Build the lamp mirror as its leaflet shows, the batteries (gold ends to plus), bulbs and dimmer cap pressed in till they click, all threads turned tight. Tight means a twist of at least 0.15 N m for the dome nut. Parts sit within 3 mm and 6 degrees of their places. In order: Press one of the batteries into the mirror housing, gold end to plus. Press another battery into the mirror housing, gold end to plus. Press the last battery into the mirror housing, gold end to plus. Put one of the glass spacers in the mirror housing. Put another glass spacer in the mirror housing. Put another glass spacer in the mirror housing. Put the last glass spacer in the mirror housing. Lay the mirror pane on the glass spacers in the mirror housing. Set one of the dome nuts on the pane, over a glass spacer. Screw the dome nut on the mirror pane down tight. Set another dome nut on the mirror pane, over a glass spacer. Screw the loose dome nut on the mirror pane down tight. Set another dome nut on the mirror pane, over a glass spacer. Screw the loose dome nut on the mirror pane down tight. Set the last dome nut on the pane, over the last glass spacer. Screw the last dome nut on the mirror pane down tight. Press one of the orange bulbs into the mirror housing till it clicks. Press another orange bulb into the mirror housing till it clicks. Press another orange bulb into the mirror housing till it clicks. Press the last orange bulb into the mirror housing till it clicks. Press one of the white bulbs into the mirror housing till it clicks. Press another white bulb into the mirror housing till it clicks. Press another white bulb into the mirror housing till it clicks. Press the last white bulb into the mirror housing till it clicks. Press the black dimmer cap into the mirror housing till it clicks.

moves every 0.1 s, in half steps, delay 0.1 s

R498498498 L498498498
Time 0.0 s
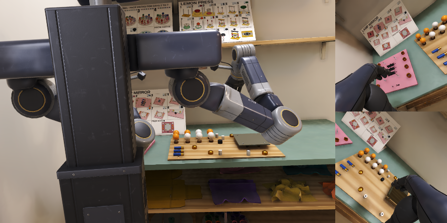C511 R558548519500600500496500600096t515488623i521606624m504606625r487607622l472604602e575550440 L447553520500600500504500400096t515512623i521394624m504394625r487393622l472396602e467554442

hold
L498500498i501500500r500511501l500502501
Li502500500m501500500r500542494l502524507
Lm502500500r502564467l506554496
Li502500500r503553447l507562468
Lr502525453l504539454
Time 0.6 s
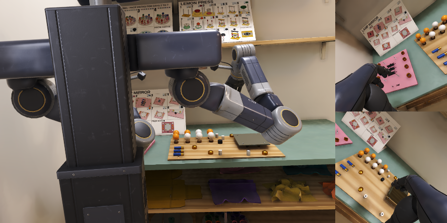C511 R558548519500600500496500600096t515488623i521606624m504606625r487607622l472604602e575550440 L447553520500600500504500400096t515512623i523395624m505394625r488435615l474421609e467554442

Lr501504475l502513464
hold
Lr500500498
R498494498 L498494498r500500498l501500498
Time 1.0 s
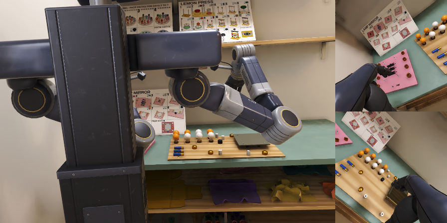C511 R558548519500600500496500600096t515488623i521606624m504606625r487607622l472604602e575550440 L447553520500600500504500400096t515512623i524395624m506394625r490460568l478461564e467554442

R498480498e500484500 L498482498e500482500
R498464496e500466498 L498466496l500500498e500466498
R498452496e500456500 L498452496l500500498e500456500
R498444496e502450504 L498444496e503450506
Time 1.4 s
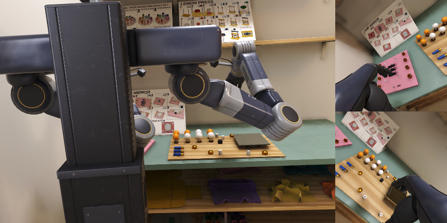C511 R558544519500600500496500600096t515488623i521606624m504606625r487607622l472604602e575546440 L447549520500600500504500400096t515512623i524395624m506394625r490460566l479461562e467550442

R498448498e502452504 L498450498e502452504
R498458500e500460500 L498458498l500500499e500458500
R498458498e500460500 L500458498e500458500
R498458498e500460500 L500458498e500460500
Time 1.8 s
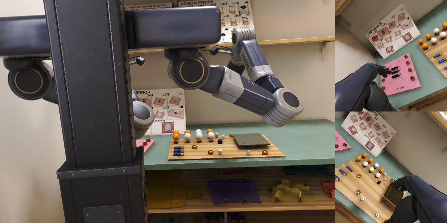C511 R558533519500600500496500600096t515488623i521606624m504606625r487607622l472604602e575536441 L447538520500600500504500400096t515512623i524395624m506394625r490460566l479461560e468539443

R498466496e498468496 L498468498e498466496
Re495482494 L496484498e495480492
R498496498 L498496496
hold
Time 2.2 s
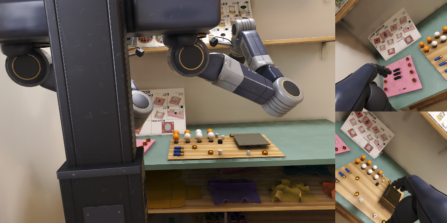C511 R558527519500600500496500600096t515488623i521606624m504606625r487607622l472604602e574529440 L447532520500600500504500400096t515512623i524395624m506394625r490460566l478461560e467532442

hold
hold
hold
L496496500
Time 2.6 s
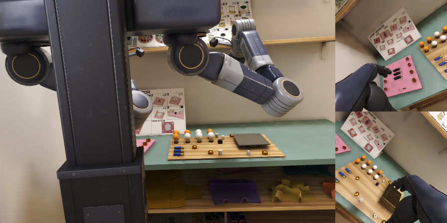C511 R558527519500600500496500600096t515488623i521606624m504606625r487607622l472604602e575529440 L448532520500600500504500400096t515512623i524395624m506394625r490460566l478461560e467532442

L497492506504498500500e497504508
L495486515508496499500e492510517
L492478523512494499500e487514526
L491470531516490498500e481518534
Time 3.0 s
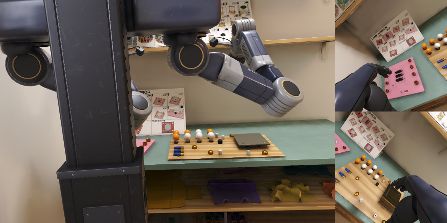C511 R558527519500600500496500600096t515488623i521606624m504606625r487607622l472604602e575529440 L447529523500600505507505400096t515512623i524395624m506394625r490460566l478461560e465534446

L492464539520488498500e474522541
L490462543522490500500e467526546
L491462545524490499500e461528550
L493466545524488499500e453532551
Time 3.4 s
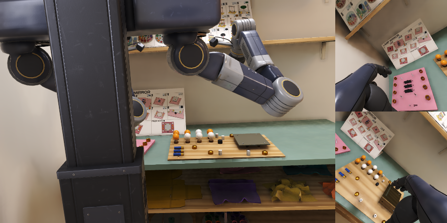C511 R558527519500600500496500600096t515488623i521606624m504606625r487607622l472604602e575529440 L445522532499598519514519403096t515512623i524395624m506394625r490460566l478461560e461538453

L495472545522488502500e445532552
L498482542520490502500e437532551
L500496542518492502500e430534545
L500510540516494502500e424534540
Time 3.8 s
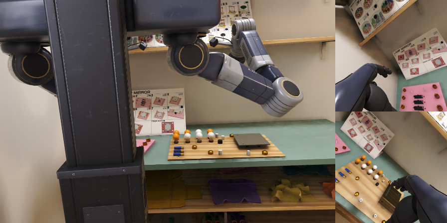C511 R558527519500600500496500600096t515488623i521606624m504606625r487607622l472604602e575529440 L445517543496594534522534409096t515512623i524395624m506394625r490460566l478461560e449545464

L500528536510496503500e421532534
L499546530506496501500e420530526
L497562526502496502500e419528516
L494576521498496500500e421526510
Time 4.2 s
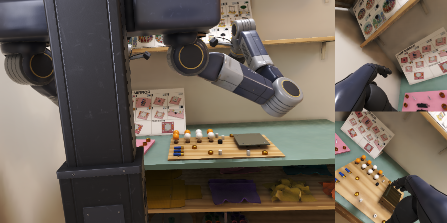C511 R558527519500600500496500600096t515488623i521606624m504606625r487607622l472604602e575529440 L445525552492591540525541412096t515512623i524395624m506394625r490460566l478461560e432552472

L490586515494494499500e426522504
L487594507490494499500e433520497
L484596500488494497500e439518490
L483596494487494495500e444516488
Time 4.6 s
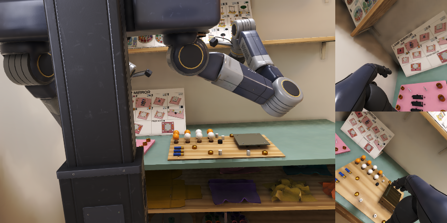C511 R558527519500600500496500600096t515488623i521606624m504606625r487607622l472604602e575529440 L443545555490593534529536411096t515512623i524395624m506394625r490460566l478461560e415557472

L481590488487494495500e452514487
L480582486488492497500e460510486
L484570484488492497500e470508487
L488556483490494497500e477506488
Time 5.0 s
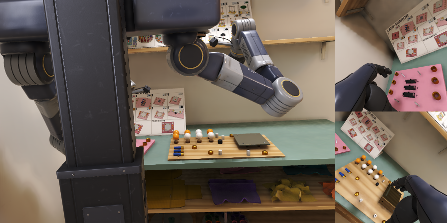C511 R558527519500600500496500600096t515488623i521606624m504606625r487607622l472604602e575529440 L440564552491597525535526410096t515512623i524395624m506394625r490460566l478461560e404561469

L489542487492496497500e481504492
L491526491e489502495
L495510494
hold
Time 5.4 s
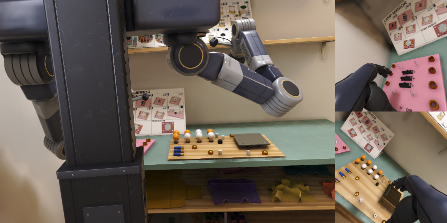C511 R558527519500600500496500600096t515488623i521606624m504606625r487607622l472604602e575529440 L438573550492598520537521410096t515512623i524395624m506394625r490460566l478461560e400562466

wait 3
L498498496
hold
L496498496
hold
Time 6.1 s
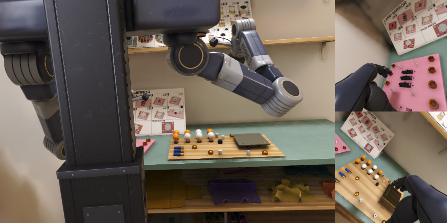C511 R558527519500600500496500600096t515488623i521606624m504606625r487607622l472604602e575529440 L438573549492598520537521410096t515512623i524395624m506394625r490460566l478461560e400562466

hold
R476498499502496500500 L500510498t500496501i500507501m500504500
R452504499504492500500 L500518498t500488501i500515501m500512500
R434528501508484501500 L498512498t500489501i500514501m500512500
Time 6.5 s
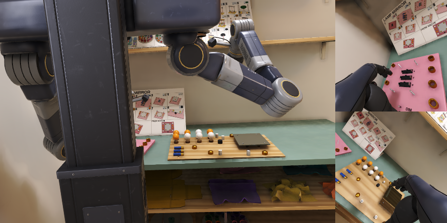C511 R555527519500600501494499600096t515488623i521606624m504606625r487607622l472604602e574529440 L438574549492598519537521410096t515510624i524399625m506396625r490460566l478461560e400562465

R424552500512478503500 Lt500487500i500511500m500512500
R422564500514474503500e453572477 Lt500488500i500511500m500512500
R426564500514474503500 Lt500487500i500511500m500512500
R434558499510482501500 Lt500486500i500511500m500512500
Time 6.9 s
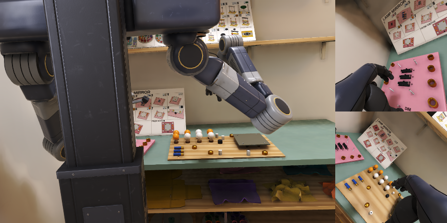C511 R538539520497600509477490597096t515488623i521606624m504606625r487607622l472604602e567541438 L438575549492598520537521410065t515494624i524415626m506412625r490460566l478461560e400563465

R442546500506490501500 Lt500488500i500512500m500512500
R466526500 L498500498t500490500i500512500m500512500
R488508499502498500500 Lt500491500i500506500m500512500
Lt500491500i500506500m500505500
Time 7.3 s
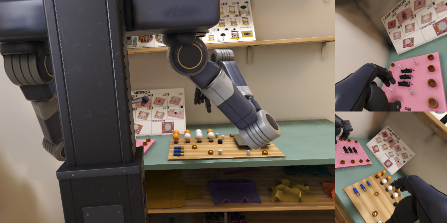C511 R529547521496599513470486595096t515488623i521606624m504606625r487607622l472604602e558551435 L438575550492598520537521410037t515480624i524430626m506427625r490460566l478461560e400563465

Lt500497500m500505500
Lt500497500
Lt500498499i500503499m500503499
R498498496 Lt501490497i499506498m500505498r500499498l501499498
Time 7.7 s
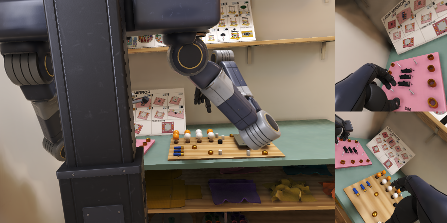C511 R529547521496599514470486594096t515488623i521606624m504606625r487607622l472604602e558552435 L438575549492598520537521410025t515474624i524434626m506434625r490460566l478461560e400563465

Lt500498500i500501500m500501500r500499500l501500500
Lt500494499i500502499m500503499r500499499l500500499
Lt500492498i500503499m500504499r500500497l500500497
Lt499503501i500497501m500498501r500500501l500500501
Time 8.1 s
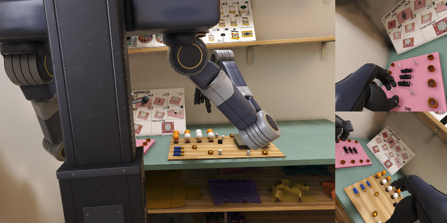C511 R529547521496599514470486594096t515488623i521606624m504606625r487607622l472604602e558552435 L438575549492598520537521410017t516468623i524437624m506436624r490459565l479461559e400563465

Li500496501
Lr500500502l500500502 B501497499
Lt500503501r500500501 B505490498
R502498498 B511480496
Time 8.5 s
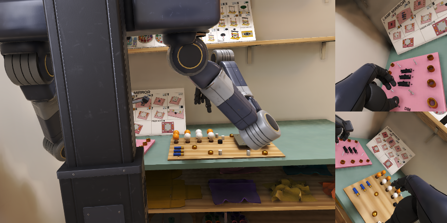C511 R529547521496599514470486594096t515488623i521606624m504606625r487607622l472604602e558552435 L438575550492598520537521410023t515472624i524434625m506434625r490460566l479461560e400563465

B517469493
B522460491
L508500501 B526453489
B528447488
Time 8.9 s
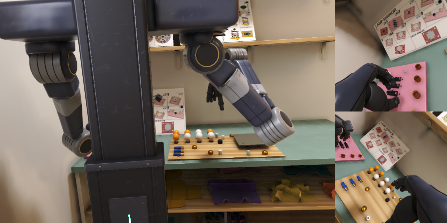C511 R546547528497599514472486595096t515488623i521606624m504606625r487607622l472604602e571551440 L456575559493598520535521409023t515472625i524434625m506434626r490460566l478461559e413563473

B530444488
B530444488
B529446488
B527450488
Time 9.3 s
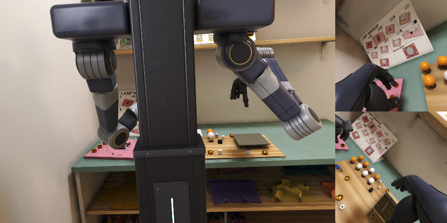C511 R575547538497599514476486596096t515488623i521606624m504606625r487607622l472604602e595552450 L486575573493598520531521407023t515472625i524434625m506434626r490460566l478461559e439563489

B524456490
B520463492
B515472494
B509483496
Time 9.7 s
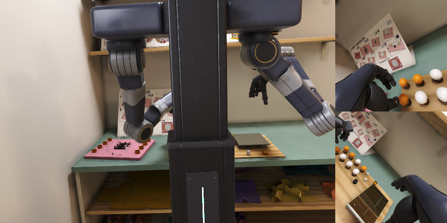C511 R599547546497599514479486597096t515488623i521606624m504606625r487607622l472604602e619552458 L511575583493598520529521407023t515472625i524434625m506434626r490460566l478461559e464563502

B504493498
hold
hold
hold
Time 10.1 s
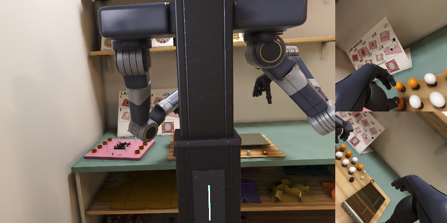C511 R600547546497599514479486597096t515488623i521606624m504606625r487607622l472604602e621552458 L512575584494598520528521406023t515472625i524434625m506434626r490460566l478461559e466563503

hold
hold
hold
hold
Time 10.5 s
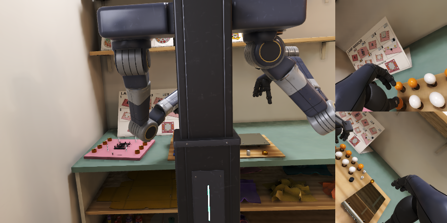C511 R601547547497599514479486597096t515488623i521606624m504606625r487607622l472604602e621552458 L513575584494598520528521406023t515472625i524434625m506434626r490460566l478461559e466563503

hold
L490514479498504500500
L482530462496508498500
L480532458490516499500
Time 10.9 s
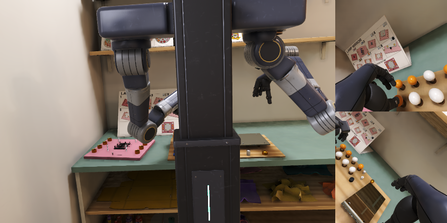C511 R600547547497599514479486597096t515488623i521606624m504606625r487607622l472604602e621552458 L511578581494598519526520406023t515472625i524434625m506434626r490460566l478461559e466564501

L480530462486524499500
L480530464484528498500
L480530464484528498500
L480528464484528498500
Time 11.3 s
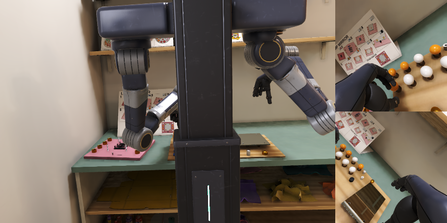C511 R600547546497599514479486597096t515488623i521606624m504606625r487607622l472604602e621552458 L507585573498600509509509401023t515472625i524434625m506434626r490460566l478461559e462568490

L480528464486526497500
L482528462490518499500
L484526463496508498500
L490516477
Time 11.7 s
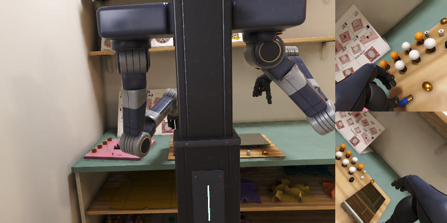C511 R600547546497599514479486597096t515488623i521606624m504606625r487607622l472604602e621552458 L503592563500600500492500400023t515472625i524434625m506434626r490460566l478461559e461570476

L495504492500500500500
hold
hold
L498500498
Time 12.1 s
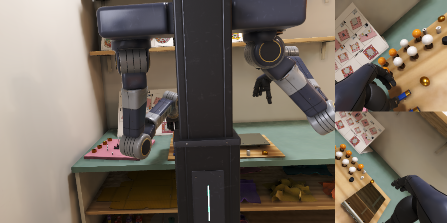C511 R600547547497599514479486597096t515488623i521606624m504606625r487607622l472604602e621552459 L503592563500600500492500400023t515472625i524434625m506434626r490460566l478461559e462571475

hold
L498510496
L498530496
L498546496
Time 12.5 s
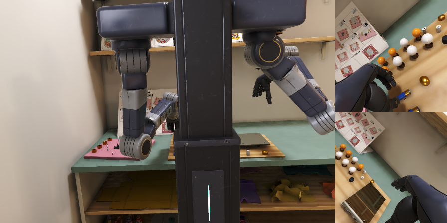C511 R600547546497599514479486597096t515488623i521606624m504606625r487607622l472604602e621552458 L503594562500600500492500400023t515472625i524434625m506434626r490460566l478461559e462571474

L498550498500502500500
L498542498
L498528498
L500516498
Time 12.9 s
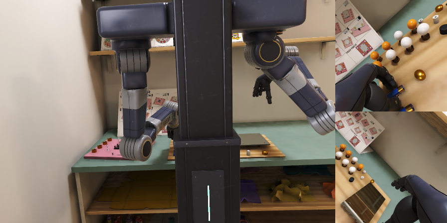C511 R600547546497599514479486597096t515488623i521606624m504606625r487607622l472604602e621552458 L503605562500600500491500400023t515472625i524434625m506434626r490460566l478461559e463571469

L500506498
hold
Lt501494500i500503500m500505500
Li500504500
Lt501493500m500506500
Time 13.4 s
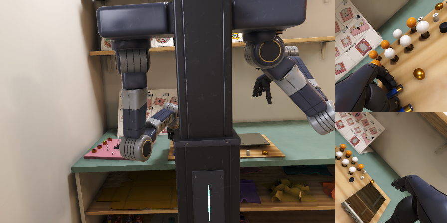C511 R600547546497599514479486597096t515488623i521606624m504606625r487607622l472604602e621552458 L503605562500600500491500400023t514472625i524435625m506435626r490460566l478461559e463571469

Lt501492499i500504500m500506499
Lt500493499i500504500m500501499
Lt500493499i500505500
Lt500493498i500502500m500504499
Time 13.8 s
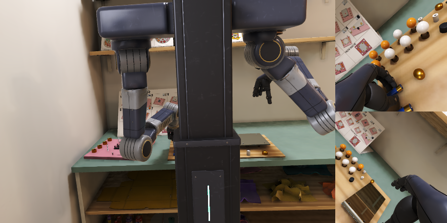C511 R600547546497599514479486597096t515488623i521606624m504606625r487607622l472604602e621552459 L503605562500600500491500400013t515467625i524439625m506440626r490460566l478461559e463571469

Lt502484495i499505498m500509497r500500497l501500498
L498504498t502481493i498507497m500511496
Lt501489496i499505498m500507497r500500497l501500497
Lt501491497r500500497
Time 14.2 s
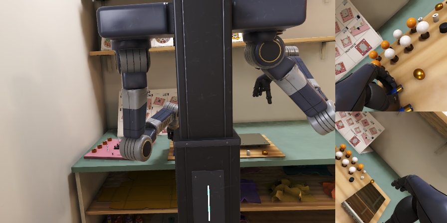C511 R600547546497599514479486597096t515488623i521606624m504606625r487607622l472604602e621552459 L503605562500600500491500400009t515464624i523440625m506441625r490460564l479461558e463571469

L498500498t501490496l500500498
L498494498t501488496i499505498r500499498l500499498
L500484498t501487496i499506498m499507497r500499498
L498472498t501485495i499507497m499508496
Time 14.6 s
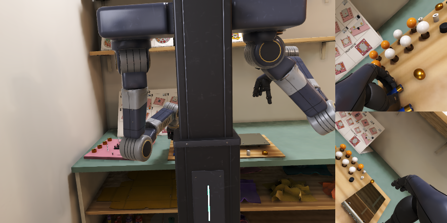C511 R600547546497599514479486597096t515488623i521606624m504606625r487607622l472604602e621552459 L503605562500600500491500400009t515464624i524440625m506441625r490460561l479460555e463571469

L482458500
L462452502498502500500t502483494i499508497m500509496r499499498l500499499
L434462507494504501500
L413480513492504503500t502481493i498509497m500510496l500499498
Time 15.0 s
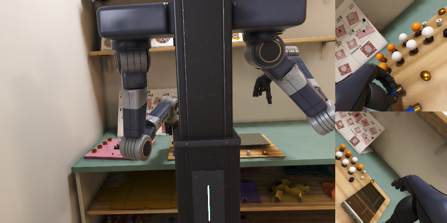C511 R600547546497599514479486597096t515488623i521606624m504606625r487607622l472604602e621552458 L499597563500600499491499400009t515464624i524440625m506441625r490459560l479459554e462571471

L403492514492506501500
L399496513492506501500t502479492i498510497m499511495r500499499
L399498513492506501500
L401500512490506503500t502477491i498511496m499512494r500499498l500500499
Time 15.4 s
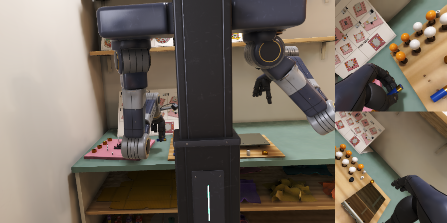C511 R600547546497599514479486597096t515488623i521606624m504606625r487607622l472604602e621552458 L476594566499600493486493401008t515464624i523440625m507441625r490458558l478458552e461571474

L401500512490506503500t503476490m499513494
L401500512492506501500e468492536
L401498512492506501500
L401498512492506503500
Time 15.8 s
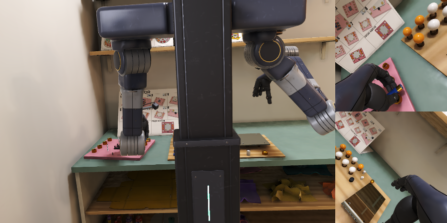C511 R600547546497599514479486597096t515488623i521606624m504606625r487607622l472604602e621552458 L457594568498599487482487403008t516464624i523441625m507442625r490457556l478458552e457570480

L403500514492506503500
L407500514492504501500
L421498510496502500500
L438498506498502502500
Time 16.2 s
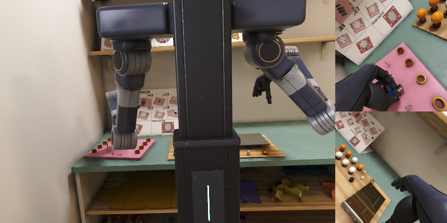C511 R600547546497599514479486597096t515488623i521606624m504606625r487607622l472604602e621552458 L435594571496598480478480405008t516464624i523440625m507442625r490457556l478458552e448566488

L466498502
hold
hold
hold
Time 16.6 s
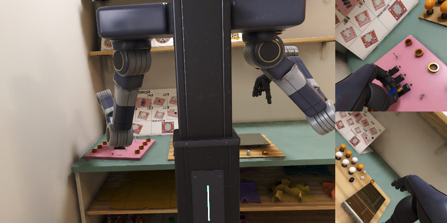C511 R600547546497599514479486597096t515488623i521606624m504606625r487607622l472604602e621552458 L427594572495598479477479405008t516464624i523440625m507442625r490457556l478458552e445565491

hold
hold
L502500500t501477490l500500499
hold
L502500498
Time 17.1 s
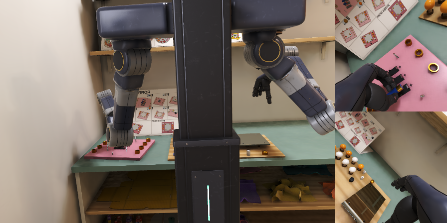C511 R600547546497599514479486597096t515488623i521606624m504606625r487607622l472604602e621552458 L427594572495598480477479405008t515463624i523440625m507442625r490457556l478458551e445565491

hold
hold
L500516498500504498500
L498532498500508496500
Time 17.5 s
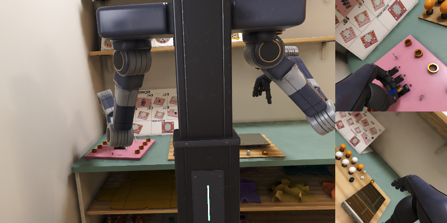C511 R600547546497599514479486597096t515488623i521606624m504606625r487607622l472604602e621552458 L427595572495598480477479405008t515463624i523440625m507441625r490457556l478459551e445565491

L498530496
L500520498502502500500
L500516498
L500514498
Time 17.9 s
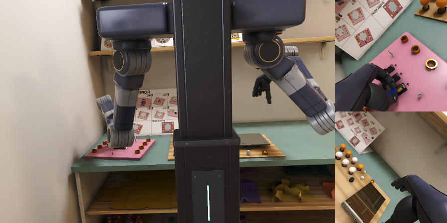C511 R600547546497599514479486597096t515488623i521606624m504606625r487607622l472604602e621552458 L427601572495598480473479406008t515464624i523441625m507442625r490457556l478459551e446565490

L500516498
L500518498
L500514498
hold
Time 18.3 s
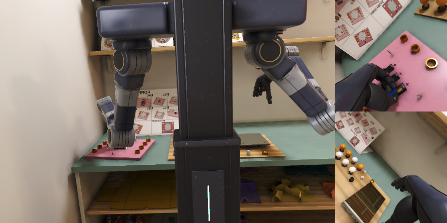C511 R600547546497599514479486597096t515488623i521606624m504606625r487607622l472604602e621551458 L427602572495598481473480406008t515465624i523441625m506443625r490457556l478459551e446565489

hold
L500508498t501487496i500505498m499506497
L500504498t500499500i500499500m500499500
L500500498t500501500i500498500m500498500
L500498498t500502500i499497500m500497500
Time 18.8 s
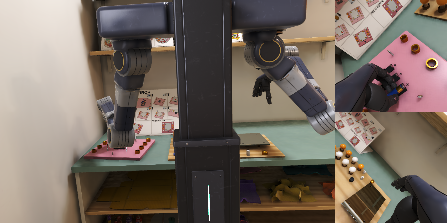C511 R600547546497599514479486597096t515488623i521606624m504606625r487607622l472604602e621552459 L427602572495598480474480406010t515466624i523440625m506442625r490457556l478459551e446565490

L500494498t500503500i500496500m500496500
L500486498t500500499i499500500m500499500
L502460498t500505500i500497500m500495500r500501502l501501502
L508434495502498500500r500503504l501501503
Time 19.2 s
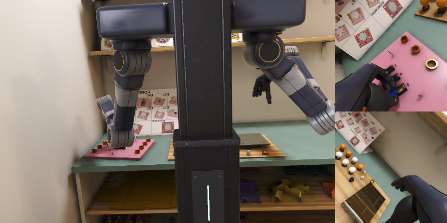C511 R600547546497599514479486597096t515488623i521606624m504606625r487607622l472604602e621552458 L428598572495598480473480406015t515468624i523438625m506438625r490457556l478459551e446565490

L529424489504496498500r500502506l501502506
L554428480506494497500i501498501r500501503l500500504
L578450474508494499500r500500502l500501502
L593474470508494499500r500500502l500500502
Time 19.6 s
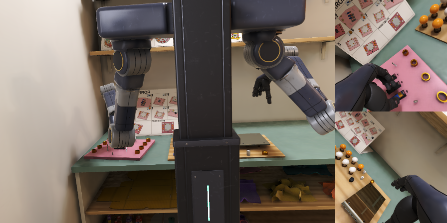C511 R600547546497599514479486597096t515488623i521606624m504606625r487607622l472604602e621552458 L436584570497599484477484404023t515472624i523435625m506435625r490460562l478460556e447565490

L599492469506494499500
L599498469506492499500r500500502
L597500470506492497500r500500502l501500502
L597500470506494497500r500500502
